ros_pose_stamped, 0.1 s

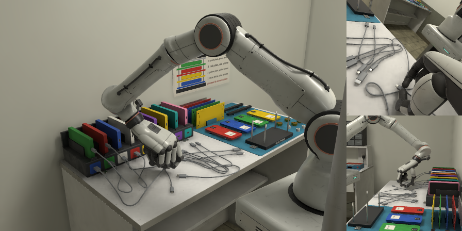R 546 165 17, 2 -10 -99, -81 -58 4, 0, tips 26 52 155, 26 78 157, 9 64 89, -15 61 80, -31 59 72. Base. Camera -317 684 572, 79 -51 -34, -55 -84 -2
pose: {position: {x: 0.5456, y: 0.1649, z: 0.0165}, orientation: {x: 0.889, y: -0.454, z: 0.033, w: 0.040}}
gripper: {position: 0.0000}
thumb: {thumb_x: 0.0260, thumb_y: 0.0517, thumb_z: 0.1554}
index: {index_x: 0.0262, index_y: 0.0784, index_z: 0.1571}
middle: {middle_x: 0.0093, middle_y: 0.0639, middle_z: 0.0894}
ring: {ring_x: -0.0148, ring_y: 0.0609, ring_z: 0.0799}
little: {little_x: -0.0312, little_y: 0.0594, little_z: 0.0723}
base: {forward: 0.0000, left: 0.0000, turn_left: 0.000}

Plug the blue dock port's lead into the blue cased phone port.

pose: {position: {x: 0.5473, y: 0.1629, z: 0.0079}, orientation: {x: 0.897, y: -0.440, z: 0.030, w: 0.041}}
gripper: {position: 0.0004}
thumb: {thumb_x: 0.0303, thumb_y: 0.0807, thumb_z: 0.1371}
index: {index_x: 0.0318, index_y: 0.0530, index_z: 0.1384}
middle: {middle_x: 0.0092, middle_y: 0.0637, middle_z: 0.0894}
ring: {ring_x: -0.0151, ring_y: 0.0613, ring_z: 0.0796}
little: {little_x: -0.0303, little_y: 0.0591, little_z: 0.0727}
